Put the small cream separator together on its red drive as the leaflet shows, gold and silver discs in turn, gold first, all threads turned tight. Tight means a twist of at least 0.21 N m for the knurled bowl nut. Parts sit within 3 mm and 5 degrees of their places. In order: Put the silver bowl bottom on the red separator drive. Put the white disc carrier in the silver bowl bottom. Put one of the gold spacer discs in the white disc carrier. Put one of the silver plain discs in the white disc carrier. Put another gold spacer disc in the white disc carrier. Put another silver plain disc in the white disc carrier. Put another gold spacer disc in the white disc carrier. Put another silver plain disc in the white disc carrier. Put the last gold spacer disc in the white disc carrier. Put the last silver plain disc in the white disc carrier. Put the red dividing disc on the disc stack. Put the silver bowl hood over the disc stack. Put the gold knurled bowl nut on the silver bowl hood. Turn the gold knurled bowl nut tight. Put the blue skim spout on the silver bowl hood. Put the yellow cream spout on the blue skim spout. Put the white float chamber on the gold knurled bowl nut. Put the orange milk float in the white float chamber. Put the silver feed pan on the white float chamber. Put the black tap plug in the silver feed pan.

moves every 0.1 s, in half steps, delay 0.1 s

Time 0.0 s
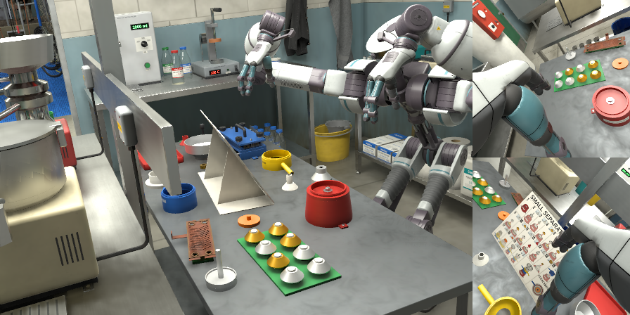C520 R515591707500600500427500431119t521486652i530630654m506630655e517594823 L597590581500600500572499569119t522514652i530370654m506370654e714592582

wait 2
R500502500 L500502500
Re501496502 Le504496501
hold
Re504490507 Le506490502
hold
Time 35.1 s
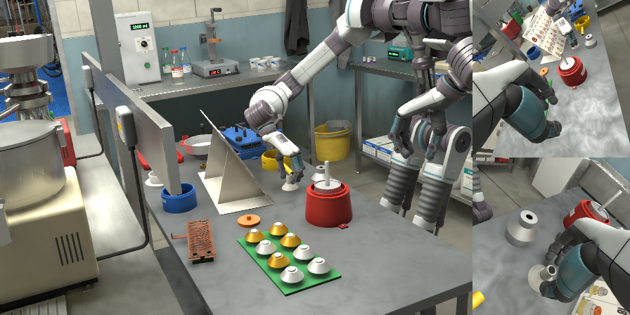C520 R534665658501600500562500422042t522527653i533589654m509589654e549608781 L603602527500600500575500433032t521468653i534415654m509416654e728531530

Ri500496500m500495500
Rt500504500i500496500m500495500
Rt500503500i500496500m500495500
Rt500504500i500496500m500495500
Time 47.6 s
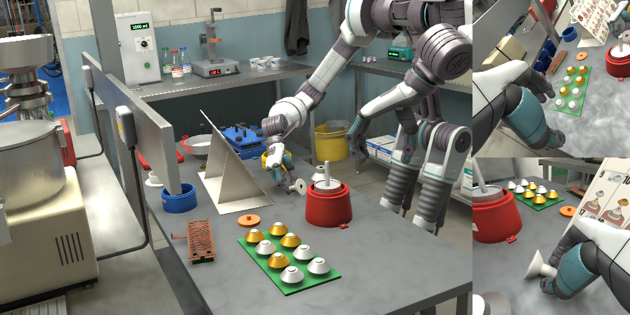C520 R534672649539587470439500421015t523533653i523582654m509554593e574622791 L574592500501600500589499455069t521487653i534397654m509397654e701535520

Rt499504500i500497501
Rt499505500i500497501
Rt498505500i500495500
Rt498505500i500493500
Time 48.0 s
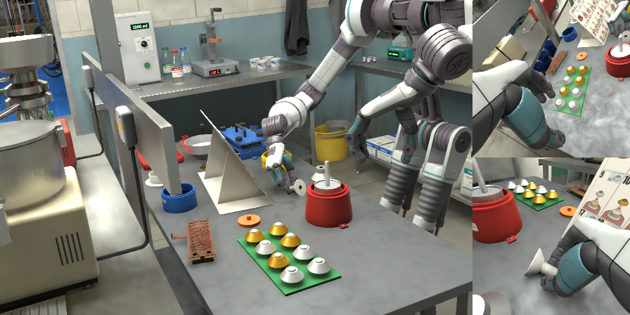C520 R534672649539587470439500421010t523537654i523579655m509554593e574622791 L574592500501600500589499455069t521487653i534397654m509397654e701535520

Rt498506500i501493500
Rt499507498i501494498m500500499
Rt500513496i502489496m500500496
Rt500518494i503484494
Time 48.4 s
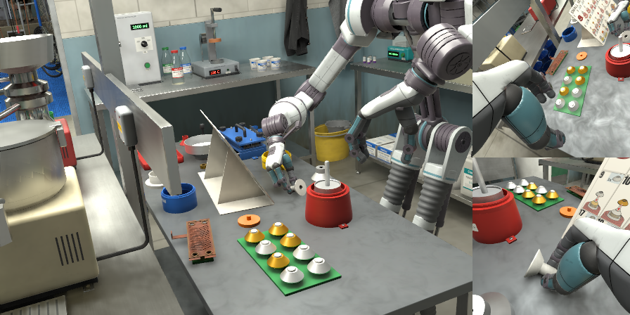C520 R534672649539587470439500421007t523538654i524576655m509554592e574622791 L574592500501600500589499455069t521487653i534397654m509397654e701535520

Rm500500496
Rt500518494i503483494m500500496
Rm500500496
Rm500500496
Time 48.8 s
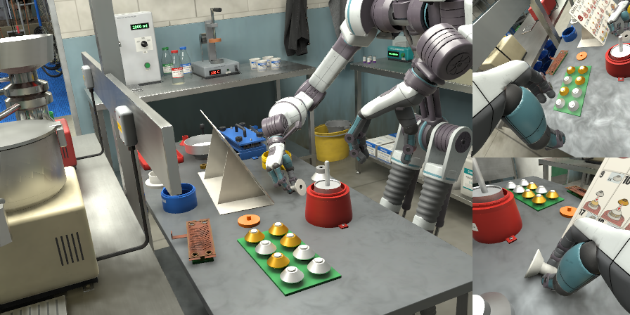C520 R534672649539587470439500421005t523540653i524576655m509555587e574623791 L574592500501600500589499455069t521487653i534397654m509397654e701535520

hold
Rm500500496
R500492500
R500476500t501517495m500500496
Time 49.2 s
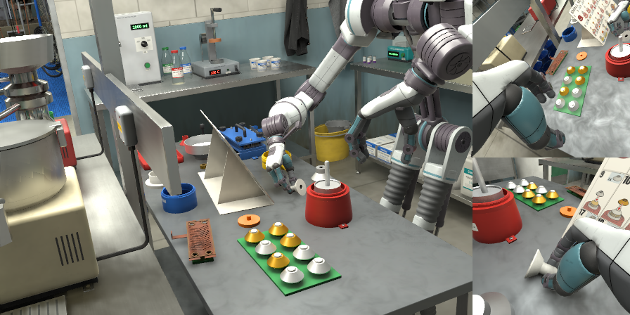C520 R534672649539587470439500421005t523540653i525576655m509555582e574623791 L574592500501600500589499455069t521487653i534397654m509397654e701535520

R498460499t502515496i501485495m500501497
R500452500t503510498i501490497
R503452499t503508498i501491498
R506450494t503510497i502490497
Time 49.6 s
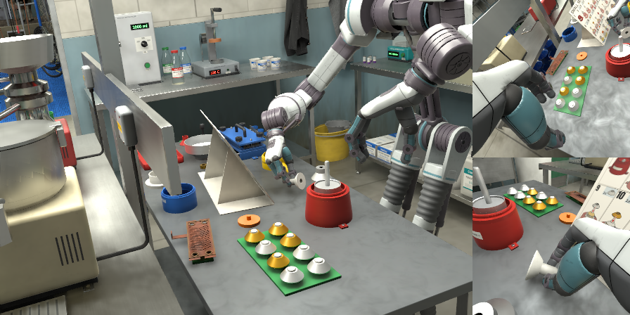C520 R534664649539587470439500421006t522539653i524576655m509556579e573621792 L574592500501600500589499455069t521487653i534397654m509397654e701535520

R507458490503498506500t502512497i501488497
R510474490508496518500t502514496i502486496
R514488492511494526500t502515496i502485495
R514494492512494532500t502517495i503483494
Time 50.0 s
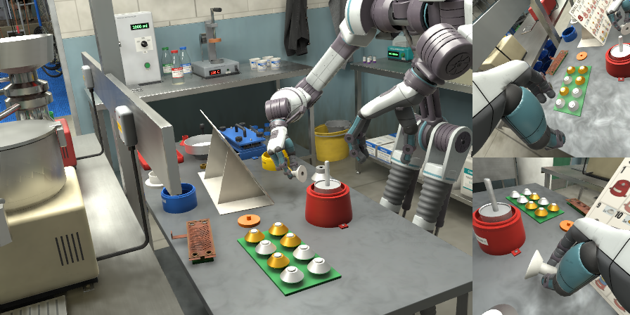C520 R536657648531591474441498419006t523540653i524576655m509556579e571620791 L574592500501600500589499455069t521487653i534397654m509397654e701535520

R515494490513494534500t502518495i503482494
R517496486515494535500
R518498484515492535500
R518498484513492534500
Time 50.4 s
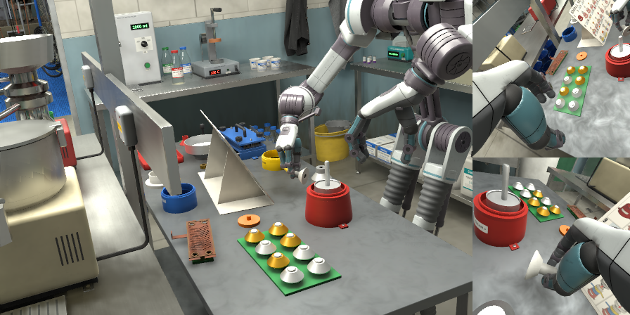C520 R538656646509598484446492416006t522540653i524575655m509556579e571623788 L574592500501600500589499455069t521487653i534397654m509397654e701535520

R518498484513494534500t502515496i502485496
R519500485514494533500t502510497i501490497e504518472
R519502485516494534500t502509498i501491498e502516471
R518502484515494535500t502511497i502489496
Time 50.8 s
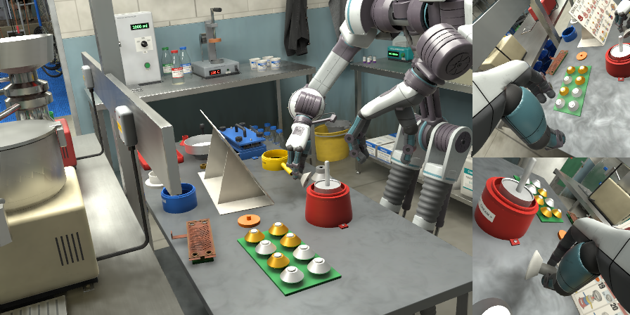C520 R540656643485599494453488413006t523540653i524576655m509556579e572626782 L574592500501600500589499455069t521487653i534397654m509397654e701535520

R518502484515494535500t502513497i502487496
R519502485513494534500t502511497i502489497
R518502487513492534500t502513496i502487496
R518504487516492534500t501509498i501491498
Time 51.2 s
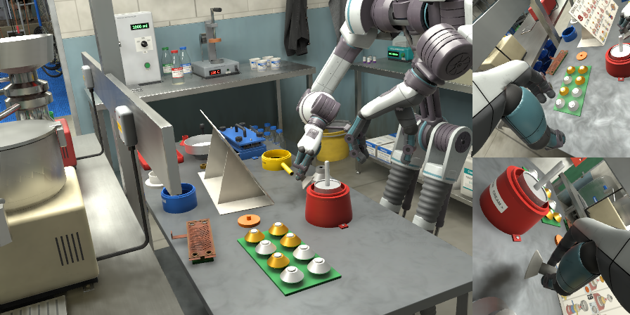C520 R543656640460592503460485409006t523540653i524576655m509556579e574630776 L574592500501600500589499455069t521487653i534397654m509397654e701535520

R517504486516494534500t501508498
R517504486513494534500t501509498i501490497
R519504485513494534500t501509498i501491497
R518504487513494534500
